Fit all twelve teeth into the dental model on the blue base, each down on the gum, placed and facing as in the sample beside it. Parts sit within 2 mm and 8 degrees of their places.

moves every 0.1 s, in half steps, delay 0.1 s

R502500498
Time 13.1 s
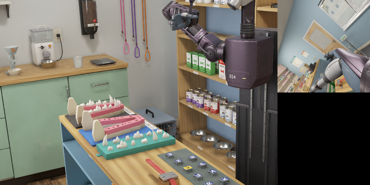C517 R546552673523495403403507477081t513490603i518589604m503590605r489590602l476588586e544554784

Rm500499500
Ri498500500m500484499r500491501l500498501
Ri496500500m500463488r500464495l502480506
Ri496500500m501452468r502446473l505455497
Ri497500500m502463463r502455456l506448474
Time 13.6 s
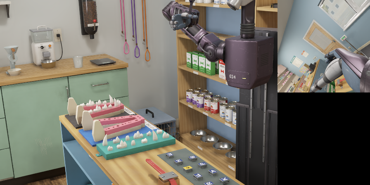C517 R546552673523495403403508477074t513490603i515589604m503564600r489568602l477577590e544554784

Rm502482471l504465460
Rm501495487
Rm500498494l500499486
Rm500500496r500500498l501500498
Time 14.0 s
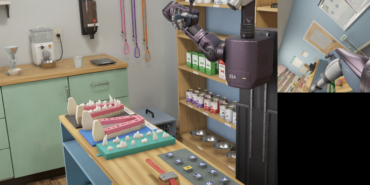C517 R546552673523495403403508477061t513490603i513589604m505536566r491533560l482533553e544554784

Rr500500498l500500498 B503501504
Rl501500498 B509502514
Rr500500498 B519505529
Rr500500498l500500499 B528508543
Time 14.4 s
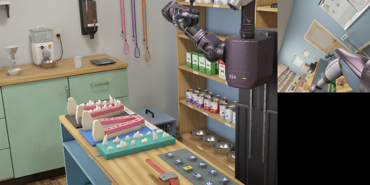C517 R547552672524495403403507475061t513489603i513589604m505537563r491533558l482532551e542554782

B536510556
B542512565
B546514572
B547515574
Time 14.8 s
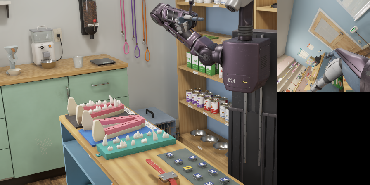C517 R549552641541495409409508459061t513489603i513589604m505537562r491533556l482532550e527554754

B548515576
R504500496 B546514573
B543514568
B537511558
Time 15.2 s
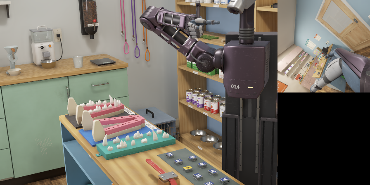C517 R560552606560495420420508440061t513489603i513589604m505537562r491533556l482532550e515554712

B531509548
B523506536
B513504520
hold
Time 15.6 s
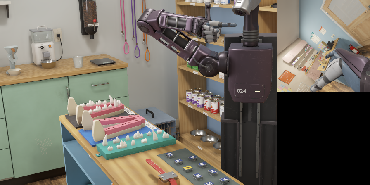C517 R571552587570495428429508430061t513489603i513589604m505537562r491533556l482532550e511554683

hold
hold
hold
hold
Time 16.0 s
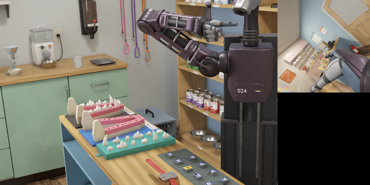C517 R571552588570495429429507430061t513489603i513589604m505537562r491533556l482532550e511554681

hold
hold
hold
hold
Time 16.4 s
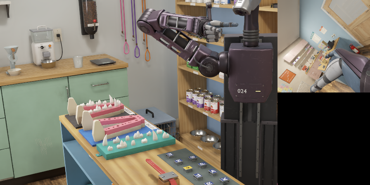C517 R571552587570495429429508430061t513489603i513589604m505537562r491533556l482532550e511554681

R502502498502500500500
R498512494506502498500
R491526489512504495500
R481542485521508490500
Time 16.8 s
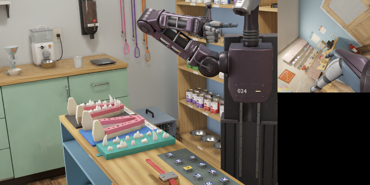C517 R571554586569496428429510431061t513489603i513589604m505537562r491533556l482532550e511554681

R473558480527512484500
R467574479536514481500
R463592483544518479500
R457608489550522476500
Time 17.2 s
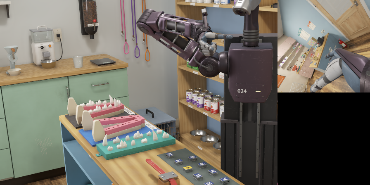C517 R564566583563504423426531441061t513489603i513589604m505537562r491533556l482532550e511554679

R452624498558526470500e505494492
R449636510565530467500e505492492
R452642526569536465500e505492490
R454652547573540461500e503496486
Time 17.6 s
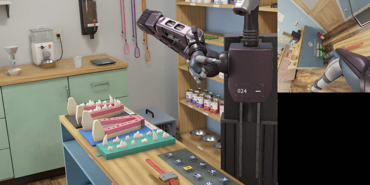C517 R554591583552524418428564473061t513489603i513589604m505537562r491533556l482532550e511554678

R459652567577546458500e503496486
R467646586582550456500e501496486
R478638605584554452500e503496484
R491622620584560452500e503496484
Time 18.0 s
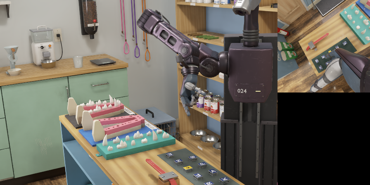C517 R546619595539550423447581525061t513489603i513589604m505537562r491533556l482532550e511553675

R504602631586566450500e503496484
R518580634586572450500e503496484
R530556629584578450500e503498484
R539536619584584450500e503498484
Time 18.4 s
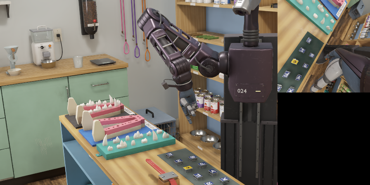C517 R546642624531580448505553584061t513489603i513589604m505537562r491533556l482532550e512553673

R546516602580588452500e501498486
R548502582576592454500e503498486
R544492558571596457500e503498488
R534488533567600461500e503498488
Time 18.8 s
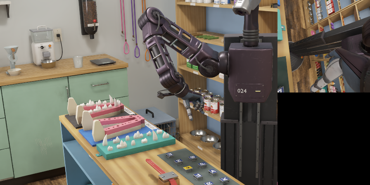C517 R554646644535590474566496575061t513489603i513589604m505537562r491533556l482532550e513552670

R521488512563604467500e503498488
R506492496558606472500e503496490
R489500485552606478500e503496492
R471506482547604484500e505496492
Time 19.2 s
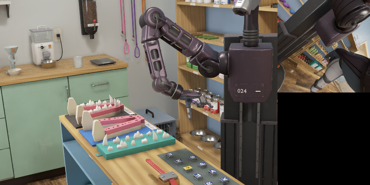C517 R558644647541590485591462516061t513489603i513589604m505537562r491533556l482532550e513551668

R451514482543602491500e507494492
R437520487540600497500e506494494
R424524496536596503500e504494494
R417524510534592507500e506494494
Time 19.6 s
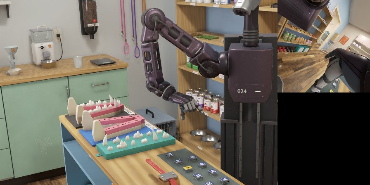C517 R547647644535592485567463436061t513489603i513589604m505537562r491533556l482532550e514550667

R414522520529584510500e506492494
R414520529527578514500e506494496
R417516538525570516500e506494494
R422512544523564518500e504494494
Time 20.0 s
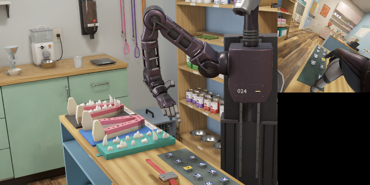C517 R531651647523596487528481406061t513489603i513589604m505537562r491533556l482532550e516549666

R430506547519556517500e504494496
R440502546517548517500e504496496
R451500540513538515500e504496496
R461498535511530511500e504498496
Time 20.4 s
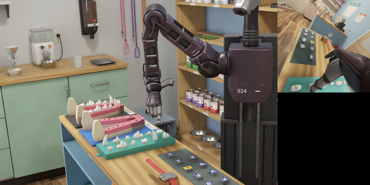C517 R514653658506600495486496401061t513489603i513589604m505537562r491533556l482532550e517548665

R472496528509522509500e502498498
R483498519506516506500e500496498
R493498508504508504500
hold
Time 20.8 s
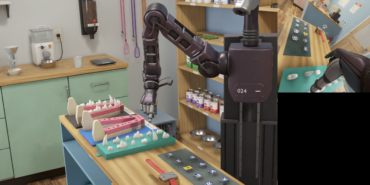C517 R508653663500600500472500404061t513489603i513589604m505537562r491533556l482532550e517547664

hold
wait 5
R504500498
hold
hold
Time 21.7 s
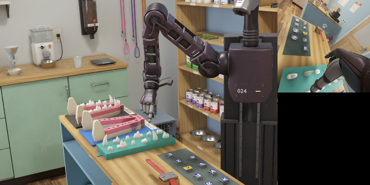C517 R508652663500600500472500404061t513489603i513589604m505537562r491533556l482532550e518547664

hold
R510510503500490500500t500511501i500489501
R520522506500476500500
R535530511500454500500t500513501i500486501
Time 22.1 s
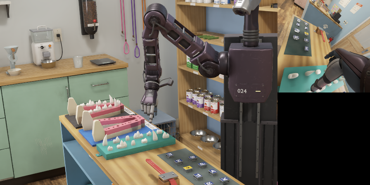C517 R510654664500600500476500403053t513494604i513583605m505537562r491533556l482532550e517548664

R547528516500436500500t500512500i500487500
R555520518500428500500t500512500i500487500
R555518518500428500500t500512500i500488500e483524493
R543532513500444500500t500511500
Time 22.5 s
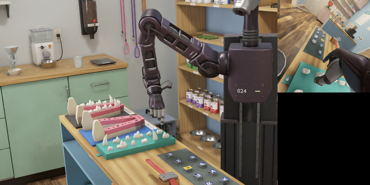C517 R518659667500600500518500402030t513509605i513567605m505537562r491533556l482532550e512553667

R529548508500462500500t500509500i500495500
R516542505500480498500t500497500i500499500
R506520502t501508498i501486497m500500499r500501498l500501499
Rt500502500i499498500m499500500r500501500l500501500
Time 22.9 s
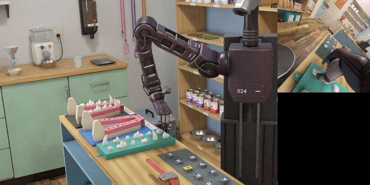C517 R523666669500600500541499409021t513516605i513561605m505537562r491533556l482532550e507560668

Rt501517497i501487497m500500499r500501499l500500499
R502500498t499500500i499505501m500500501r500500501l501500501
hold
hold
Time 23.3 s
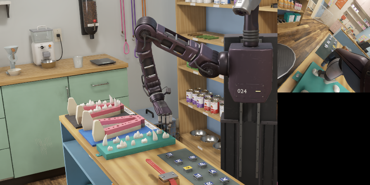C517 R523667669500600500541500409007t513525603i513554604m505536562r491534555l482533550e507560668

hold
hold
R498512496
R494524496
R494532496
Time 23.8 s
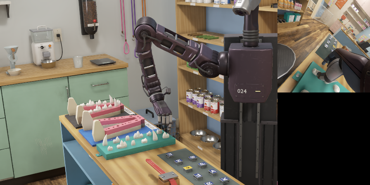C517 R523667669500600500541500409015t512520604i513559605m505537563r491534556l482533550e506561669

R498530498
R502524498
R502518498
R502512498
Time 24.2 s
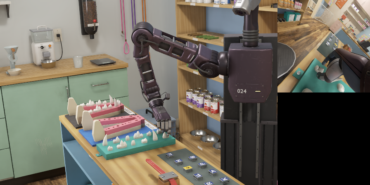C517 R522673668501600500541500409015t512520604i513559605m505537563r491534556l482533550e503566672

R502510498
R502508498
R502506500
hold
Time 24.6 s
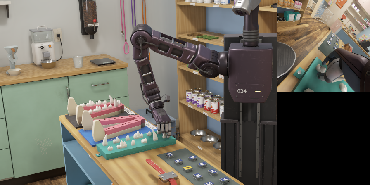C517 R522676668501600500541500409015t512520604i513559605m505537563r491534556l482533550e502568673

hold
R502500498
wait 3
R502502498
R502504498
hold
Rt501500501
hold
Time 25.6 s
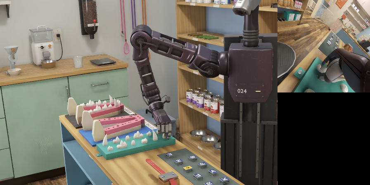C517 R522676668500600500541500409015t512520604i513558605m505537563r491534556l482533550e502569674

Ri500501501
hold
R500502500
R500498502
R500496502
hold
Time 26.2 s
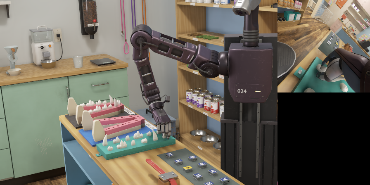C517 R522676668501600500541500409015t513520605i513559606m505537563r491534556l482533550e502569673

hold
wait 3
Rt500506500i500493500
hold
Rt499506500i500492500
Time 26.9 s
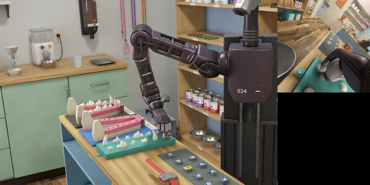C517 R522676668500600500541500409012t513522605i513556606m505537563r491534556l482533550e502568673

Rt500506499i501492499
Rt500506500i501492500
Rt500502499i500496499
Rt501505498i501494497m500500498r500500498l500500498
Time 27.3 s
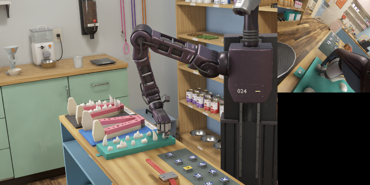C517 R522676668501600500541500409005t513526605i513550607m505537563r491534556l482533550e502568673

Ri501494497m500500497
R502494498r500500497l500500498
R502482500t500505499m500500497l500500498
R502466498e514472477
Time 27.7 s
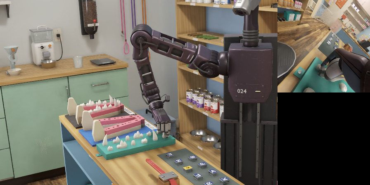C517 R522675668501600500541500409005t513526604i513550606m505537560r492534554l482533548e503568673

R502452498m500500498r500500498l500500498e521460467
R500442502502504502500e529452466
R494438506502514502500e532450472
R485448515504530502500
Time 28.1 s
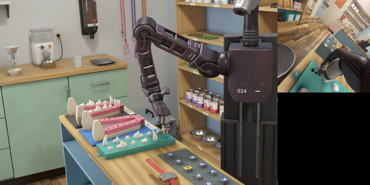C517 R522665669500600501539501408005t513526605i513549606m505537558r492534552l482533546e507561668

R474470526508548501500
R463488533510564501500
R457496539512574501500
R455496539512578501500e499500508
